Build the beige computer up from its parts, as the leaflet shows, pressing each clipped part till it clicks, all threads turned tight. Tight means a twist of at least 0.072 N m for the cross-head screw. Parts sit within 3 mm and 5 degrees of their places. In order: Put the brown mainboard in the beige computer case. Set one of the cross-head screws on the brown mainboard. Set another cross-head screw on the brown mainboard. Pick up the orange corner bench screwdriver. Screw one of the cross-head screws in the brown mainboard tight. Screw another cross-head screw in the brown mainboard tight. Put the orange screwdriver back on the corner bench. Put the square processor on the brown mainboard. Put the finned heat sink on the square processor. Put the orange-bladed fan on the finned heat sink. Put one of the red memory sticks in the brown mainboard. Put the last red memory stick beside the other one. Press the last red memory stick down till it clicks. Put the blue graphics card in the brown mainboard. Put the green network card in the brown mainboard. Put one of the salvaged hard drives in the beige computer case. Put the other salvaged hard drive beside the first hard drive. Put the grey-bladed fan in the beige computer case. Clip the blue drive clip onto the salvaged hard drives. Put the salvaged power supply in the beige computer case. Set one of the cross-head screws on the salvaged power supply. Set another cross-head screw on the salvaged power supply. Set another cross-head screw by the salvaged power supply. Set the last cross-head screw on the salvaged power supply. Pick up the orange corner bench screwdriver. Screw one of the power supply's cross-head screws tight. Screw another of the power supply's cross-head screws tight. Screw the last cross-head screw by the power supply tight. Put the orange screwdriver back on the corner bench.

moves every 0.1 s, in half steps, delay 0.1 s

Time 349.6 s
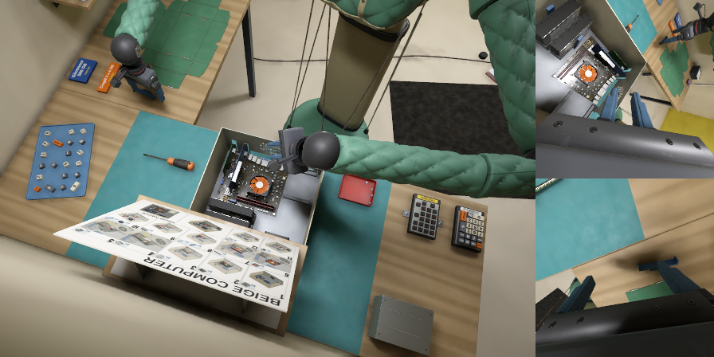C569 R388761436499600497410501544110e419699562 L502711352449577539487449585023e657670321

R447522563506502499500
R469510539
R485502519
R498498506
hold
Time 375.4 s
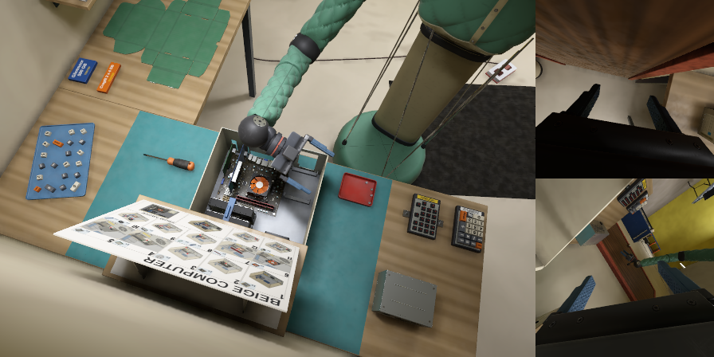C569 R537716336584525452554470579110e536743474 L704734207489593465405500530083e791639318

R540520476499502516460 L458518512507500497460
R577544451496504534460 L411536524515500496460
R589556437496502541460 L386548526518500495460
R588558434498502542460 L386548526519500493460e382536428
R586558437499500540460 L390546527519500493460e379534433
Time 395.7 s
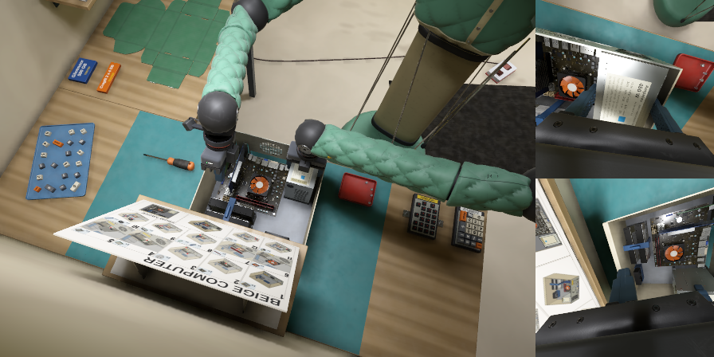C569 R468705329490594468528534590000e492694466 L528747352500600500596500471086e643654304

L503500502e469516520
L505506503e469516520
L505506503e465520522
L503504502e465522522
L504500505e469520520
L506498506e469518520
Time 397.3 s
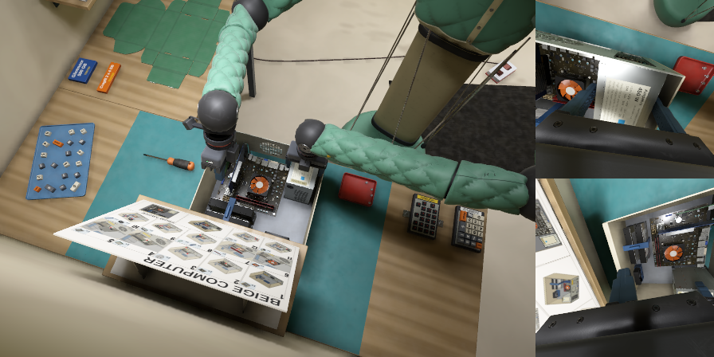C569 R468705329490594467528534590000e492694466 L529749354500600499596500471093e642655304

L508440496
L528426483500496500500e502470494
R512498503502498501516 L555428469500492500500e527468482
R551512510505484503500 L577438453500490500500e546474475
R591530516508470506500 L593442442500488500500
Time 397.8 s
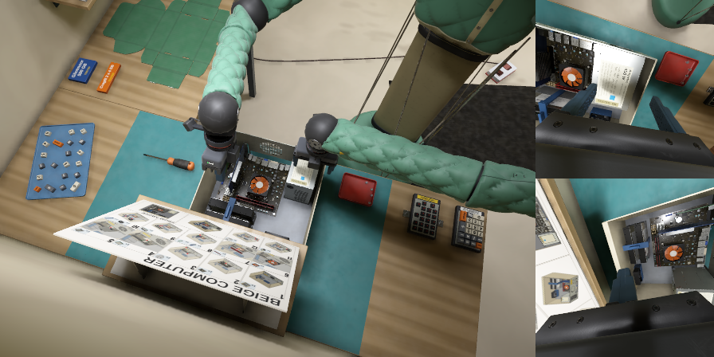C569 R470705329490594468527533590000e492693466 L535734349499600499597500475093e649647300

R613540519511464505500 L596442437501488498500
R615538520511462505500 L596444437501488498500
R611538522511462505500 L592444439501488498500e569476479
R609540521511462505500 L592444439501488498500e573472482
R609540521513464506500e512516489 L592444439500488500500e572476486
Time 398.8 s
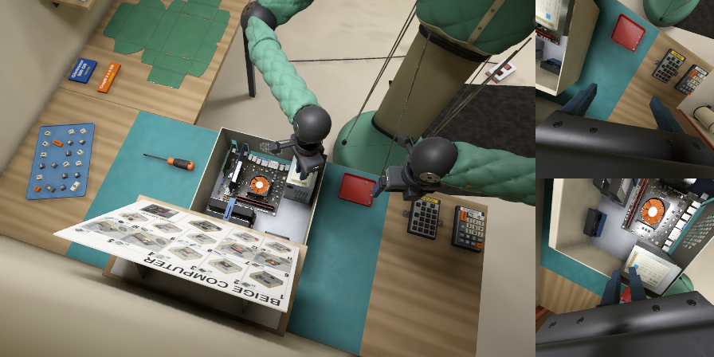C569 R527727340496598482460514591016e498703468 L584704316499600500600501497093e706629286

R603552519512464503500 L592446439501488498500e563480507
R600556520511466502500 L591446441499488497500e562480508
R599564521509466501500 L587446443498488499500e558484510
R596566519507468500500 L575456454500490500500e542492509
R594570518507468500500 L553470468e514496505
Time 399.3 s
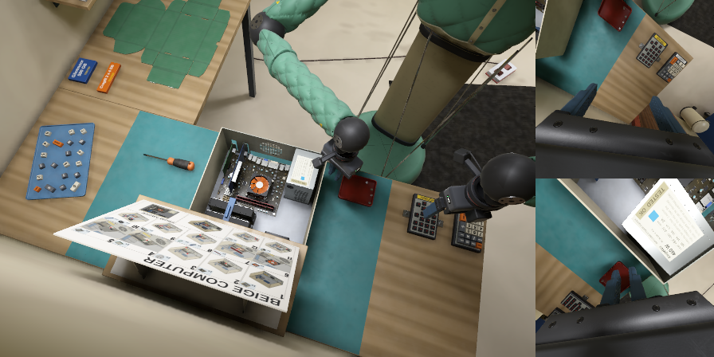C569 R553742345498600490433506574016e504710464 L607690300500600500600501508093e734623290

R593572517508468498500 L531482480501496498500
R594576518510468500500
R587572518507470500500e530522477 L505496496
R585566517507472500500 L504500501
R576558516507474500500
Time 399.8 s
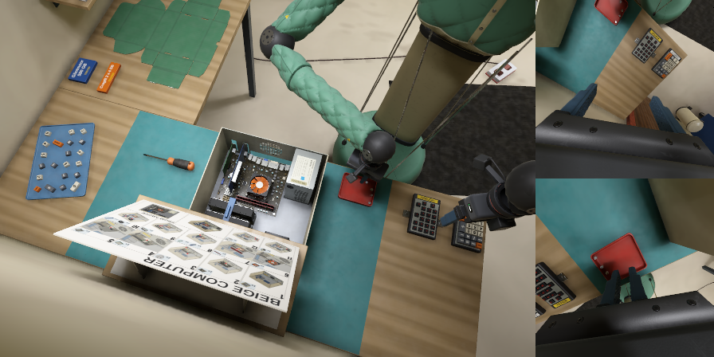C569 R576761350499600497415501553016e512718458 L612687296500600500599500511093e741622292

R555538511504482501500
R532522507503490499500
R513508502
R506504502
hold
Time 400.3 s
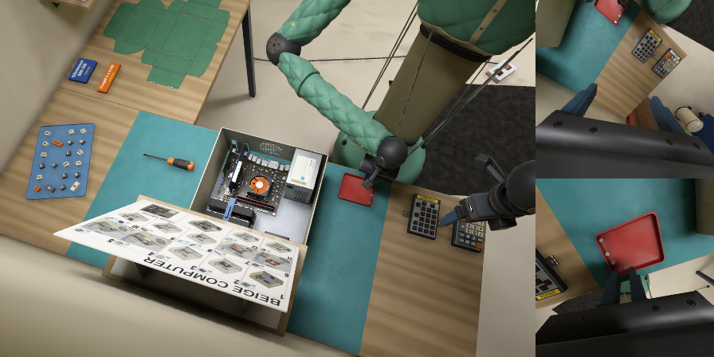C569 R586769351500600501409500542016e517722455 L612687296500600500599500511093e741622292

hold
hold
hold
R503500502
L506500502
hold
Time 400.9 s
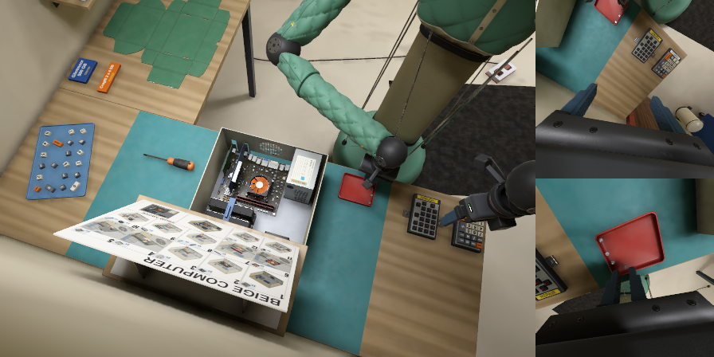C569 R586769351500600500410500543016e517722455 L612687296500600500599500511093e741622292

R502500501 L504500501
hold
hold
R507526504
R510550510
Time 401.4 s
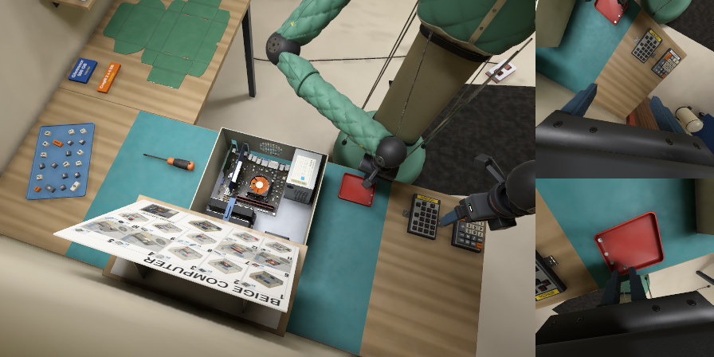C569 R585769352500600500410500543016e516722456 L612687296500600500599500511093e741622292

R509554511
R504544505
R503530502
R504520501
R503510499
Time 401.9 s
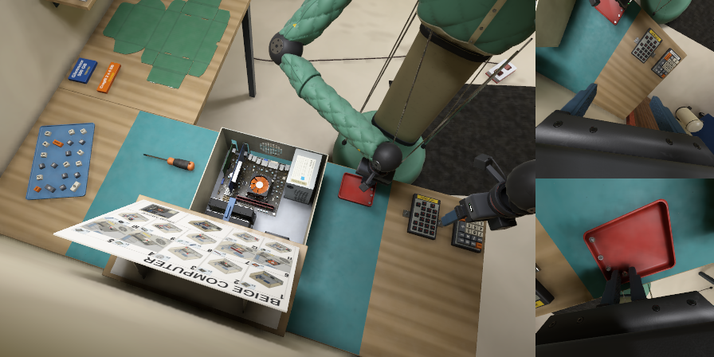C569 R586781353500600501410500543016e519726459 L612687296500600500599500511093e741622292

hold
hold
hold
R503498502500500500484
hold
R503500499
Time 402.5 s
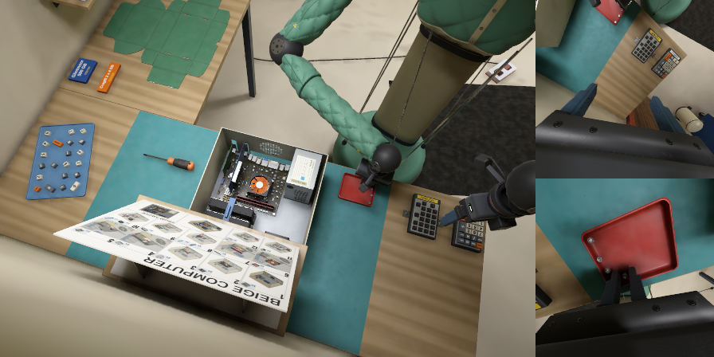C569 R586782353500600500410500543010e519726459 L612687296500600500599500511093e741622292

hold
hold
hold
R499474502496500502500e486484500
R491450506488500504500e473476511
R471446514467500509500
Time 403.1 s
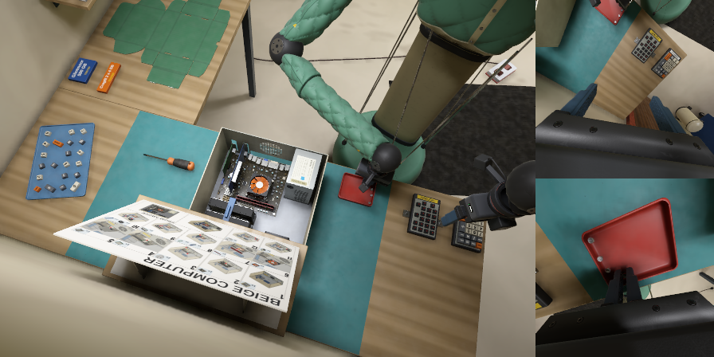C569 R586780353500600499410500543008e518725459 L612687296500600500599500511093e741622292

R453456526448500516500
R442458533437500518500
R439456533433500520500
R440456532433502520500e464478635
R444454530435502521500e475478633
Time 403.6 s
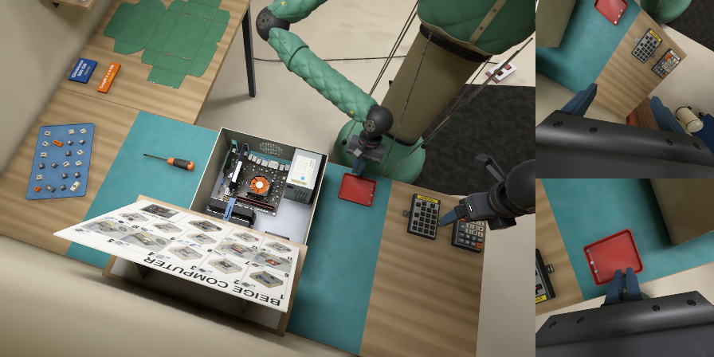C569 R573767359487589457409507541008e507720484 L612687297500600500599500511093e741622292

R444454530436500519500e487480636
R444452532434500518500e498480639
R444452537434500518500e508484634
R448452537436500519500e517488621
R449456536440500517500e526494604
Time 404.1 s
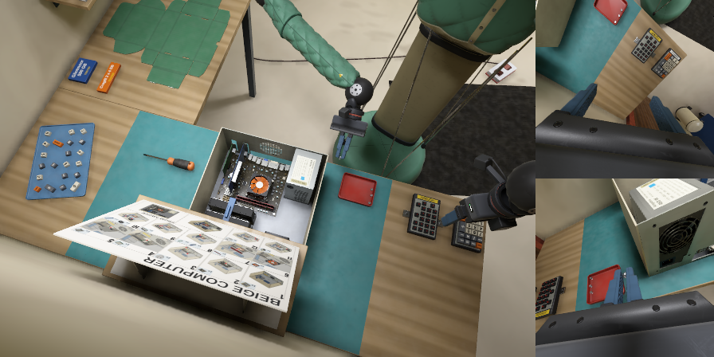C569 R558754367475549416408515536008e506716519 L612687296500600500599500511093e742622292

R455458535446500516500e531500586
R460466524452500514500e529506561
R470478499466500511500e518512520
R476488479481500507500
R487494477491502503500
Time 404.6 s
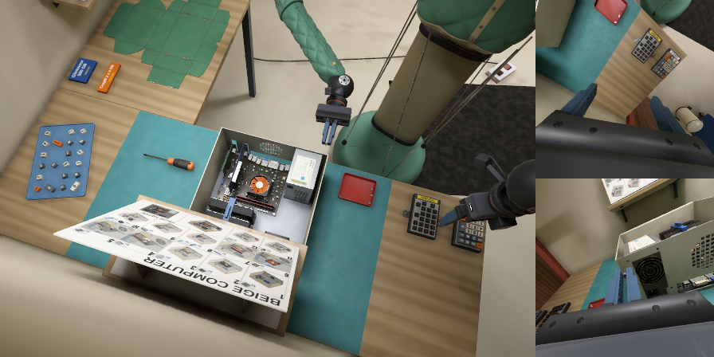C569 R546744374472505404406517528008e512716539 L612687297500600500599500511093e742622292

R495496487
hold
hold
hold
hold
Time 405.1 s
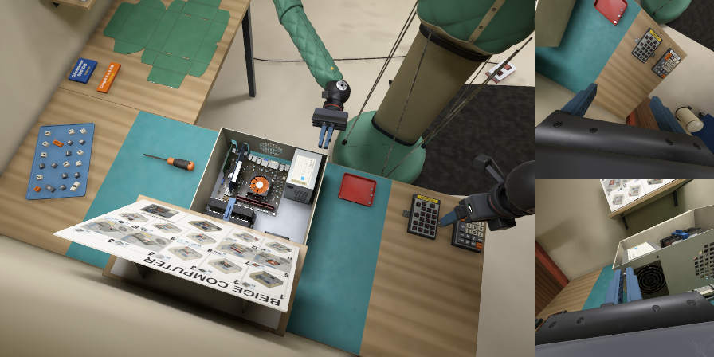C569 R544744370471500404406517529008e513718537 L612687296500600500599500511093e742622292

R497502486
R492502473
R492500473
R498500482
R503500492
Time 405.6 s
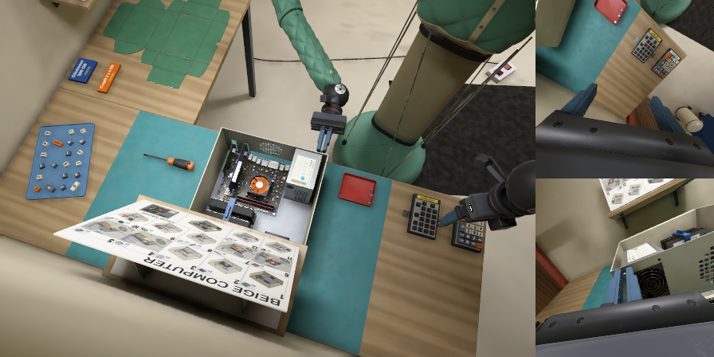C569 R542744366471500404406517528008e513719534 L612687296500600500599500511093e742622292

hold
hold
hold
R503500499
R505500503
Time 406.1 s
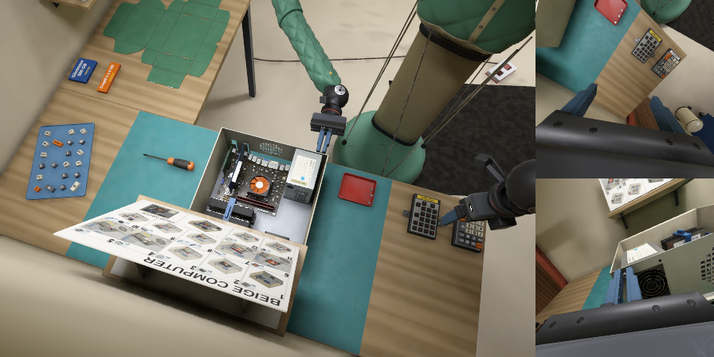C569 R542744366471500404406517529008e513719534 L612687297500600500599500511093e742622292

hold
R503498502
R503498499
R502498497
hold
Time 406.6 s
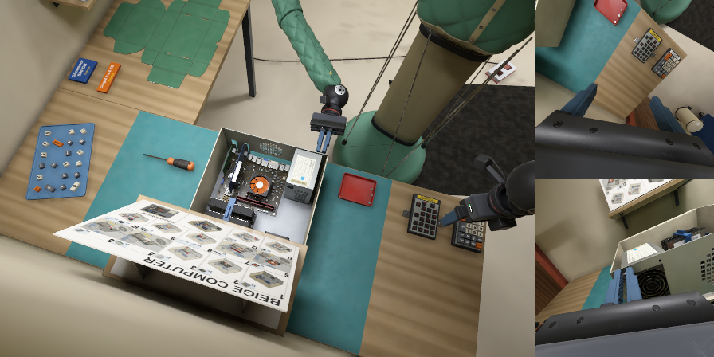C569 R542744366471500404406517528008e513719534 L612687296500600500599500511093e742622292

R502498497
hold
hold
R503500499
R505498503
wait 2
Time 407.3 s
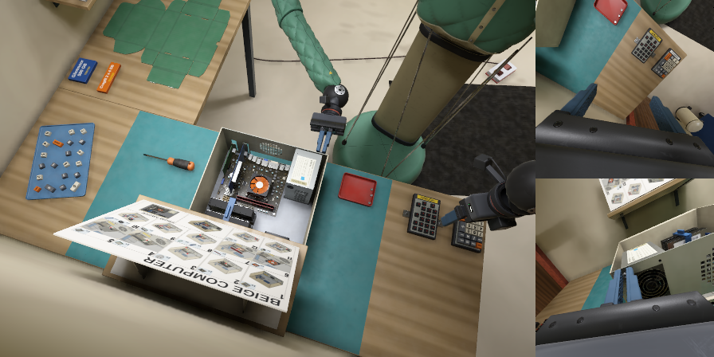C569 R542744366471500404406517528008e513719534 L612687296500600500599500511093e742622292

R502498497
R501498496
R502500497
R502500497
hold
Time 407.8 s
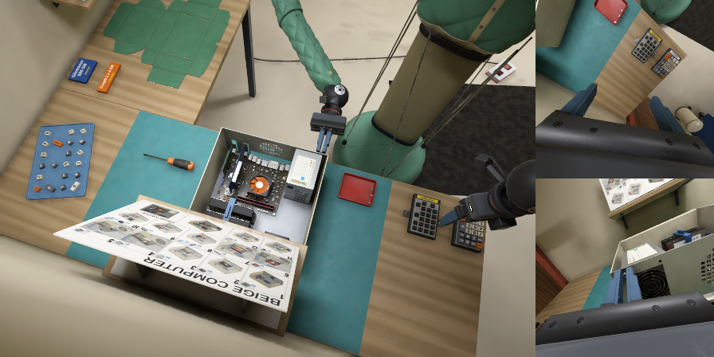C569 R542744366471500404406517528008e513719534 L612687297500600500599500511093e742622292

hold
R503500499
R505500503
hold
R503500502e491494492
R501500498
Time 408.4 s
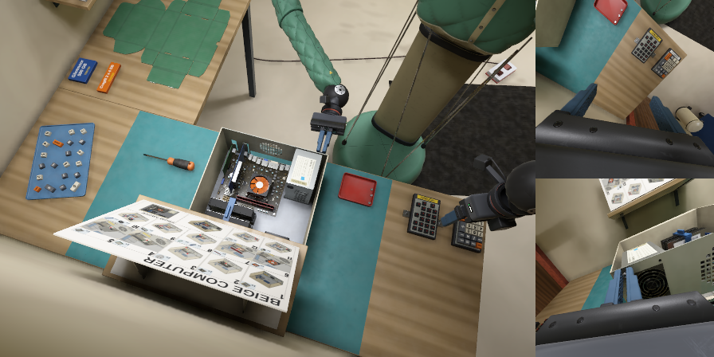C569 R542744366471500404406517529008e514719534 L612687296500600500599500511093e742622292

R501500496
hold
hold
hold
R503498499
R505498503
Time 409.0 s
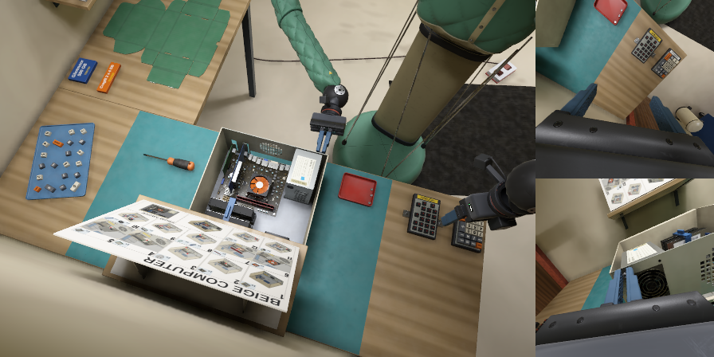C569 R542744366471500404406517528008e513719534 L612687297500600500599500511093e742622292

hold
hold
R504498498
R503498495
hold
R502498497
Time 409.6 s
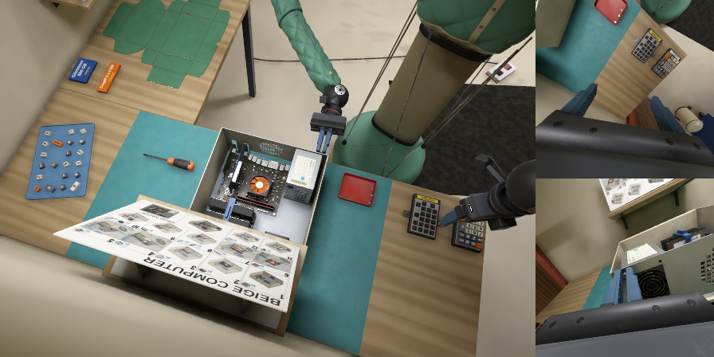C569 R542744366471500404406517529008e513719534 L612687297500600500599500511093e742622292

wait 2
R503498499
R505498503
R505500503
R506502502
R504502498
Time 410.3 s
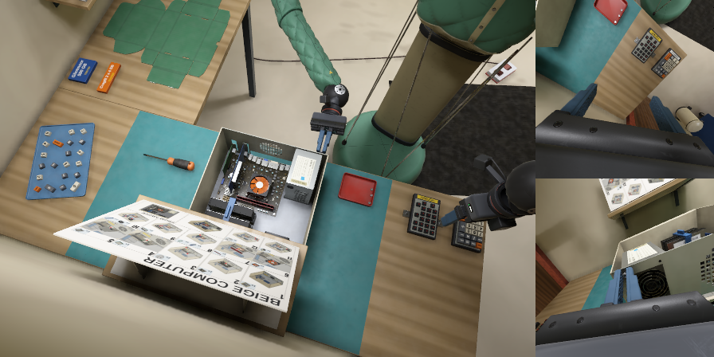C569 R542744366471500404406517529008e513719534 L612687296500600500599500511093e742622292

R503502495
R502500497
hold
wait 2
R503500499
R502500497
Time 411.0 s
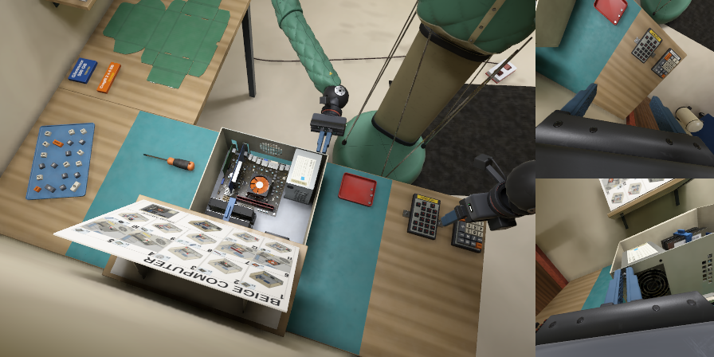C569 R542744366471500404406517528008e513719533 L612687296500600500599500511093e742622292

hold
hold
hold
hold
hold
hold
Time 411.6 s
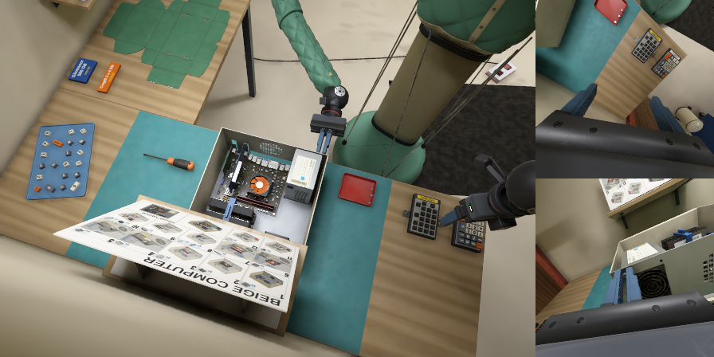C569 R542744365471500404406517529008e513720533 L612687296500600500599500511093e742622292

R503498499
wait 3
R503498502
hold
hold
R503498502495500487500
R502498501490500472500
R502498501487500462500e508510498
R502498501489500463500
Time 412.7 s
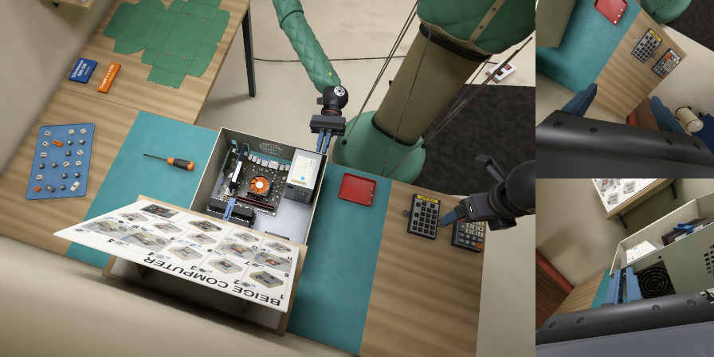C569 R541744365471500404409531527008e515721534 L612687296500600500599500511093e742622292

R502498501493500478500
hold
R504498501498500499500
hold
R504498501500500500510
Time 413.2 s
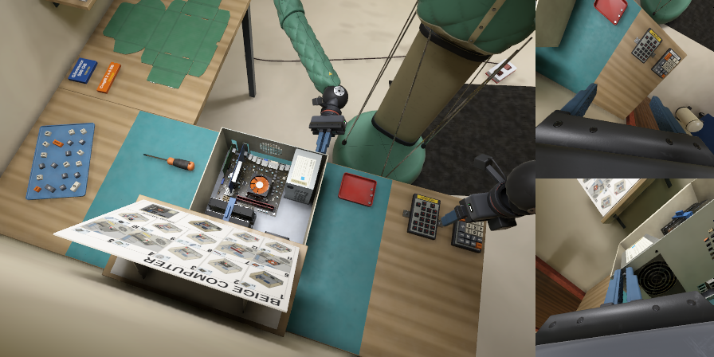C569 R541744365471500404414545526008e516722535 L612687296500600500599500511093e742622292

R504498501499500502506
hold
hold
R505500503502498501500
R514504515507496504500
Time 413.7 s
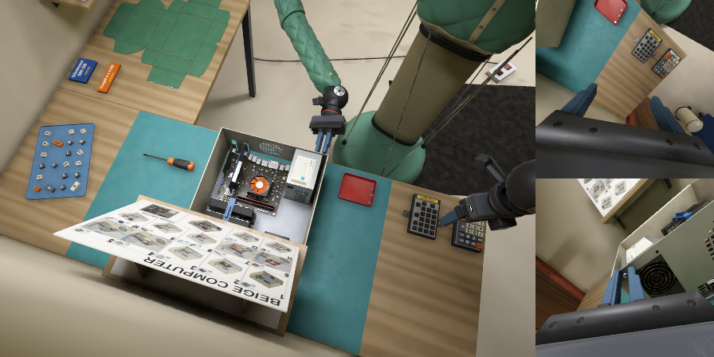C569 R542744365471500404414544526014e516722535 L612687297500600500599500511093e742622292

R525506527516494508500
R541512521533488520500e452454485
R554518510549482531500e431440456
R557522505557478536500e425436432
R559524506559476538500e428438420
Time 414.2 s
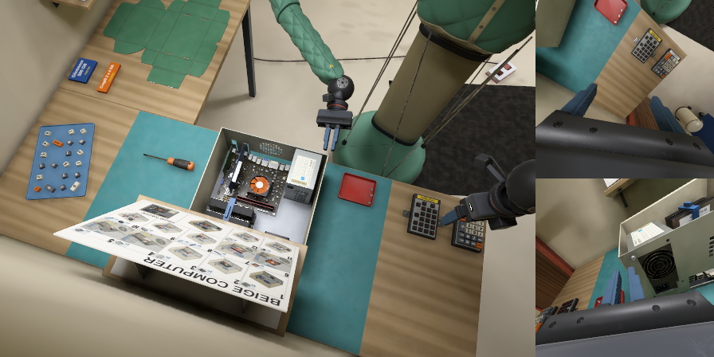C569 R550747369479522405406522526014e508713533 L612687297500600500599500511093e742622292

R559526506561476539500e436444406
R560526504562474537500e446452391
R563526499563470535500
R562526494562466533500
R564528481560460529500
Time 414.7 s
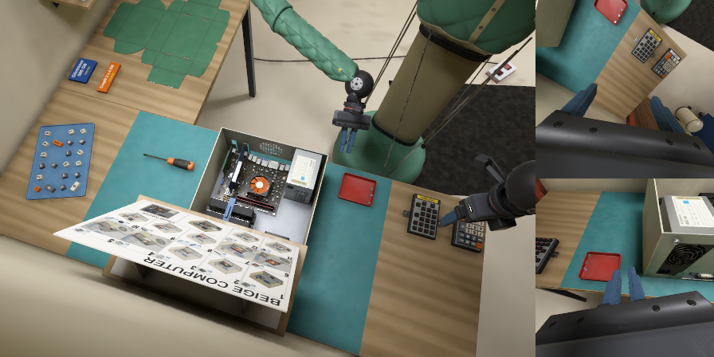C569 R565754370485563424402480503014e494702509 L612687296500600500599500511093e742622292

R566530467559454523500e482458338
R569532452558450518500e490452329
R566532441557448512500
R564532437555446508500
R563530439553446507500
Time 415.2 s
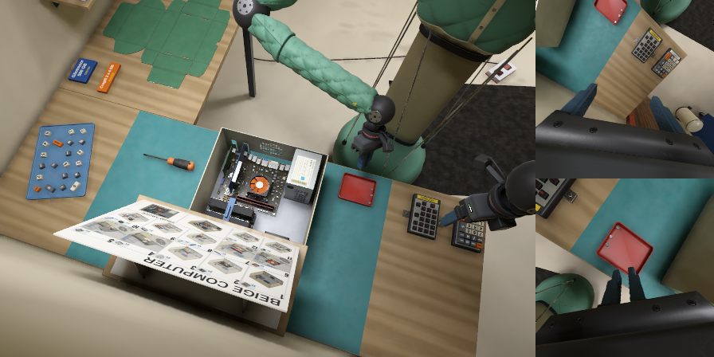C569 R581763359497592461417476450014e492694468 L612687296500600500599500511093e742622292

R560524444549450506500
R553520451544456506500
R539514464534466504500
R522508481521480502500
R509504494509492501500
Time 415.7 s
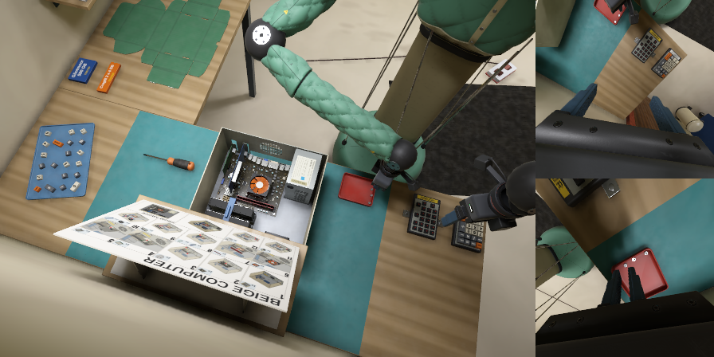C569 R593769347500600497444498417014e503686432 L612687296500600500599500511093e741622292

hold
hold
hold
R496518507
R488536511e497510512
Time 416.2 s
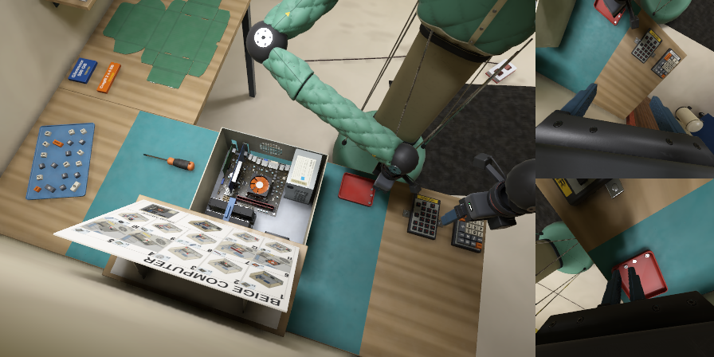C569 R593769346500600499446500416014e504685429 L612687297500600500599500511093e741622292

R485546512
R487540508
R493534507
R499526504
R503516502
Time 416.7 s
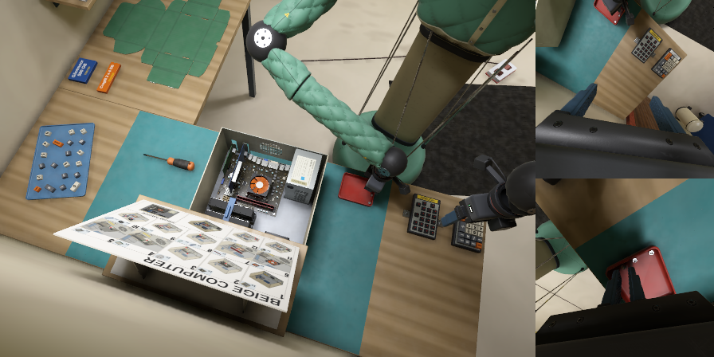C569 R589780349500600500446500416014e503688433 L612687296500600500599500511093e742622292

R504510501
hold
hold
hold
R503500499500498500486
hold
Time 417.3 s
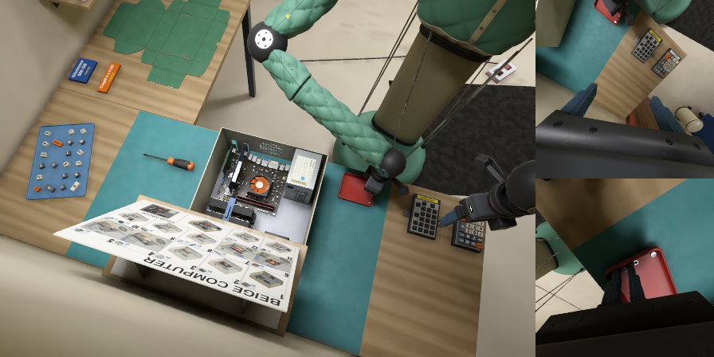C569 R589781349500600500446500416014e504690433 L612687296500600500599500511093e742622292

hold
hold
hold
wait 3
R498474503496502502500
R487450508489504505500
